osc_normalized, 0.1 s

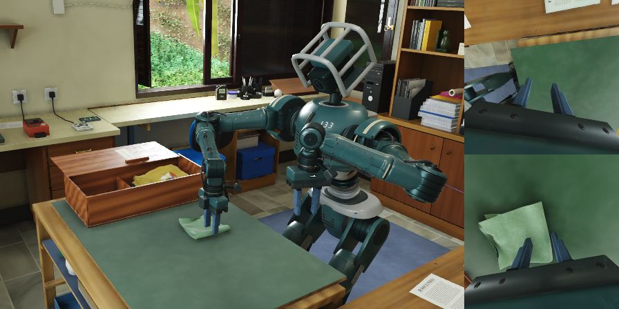R 482 -67 43, 2 -4 -100, 0 100 -4, 39. L 402 277 227, 0 0 -100, 94 -33 0, 38. Base. Camera 1230 1089 764, -55 -77 -32, -82 57 3

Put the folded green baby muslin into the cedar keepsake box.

[-0.001, 0.001, -0.021, 0.000, 0.000, 0.000, 0.30, 0.000, 0.000, 0.000, 0.000, 0.000, 0.000, 0.30, 0.000, 0.000, 0.000]
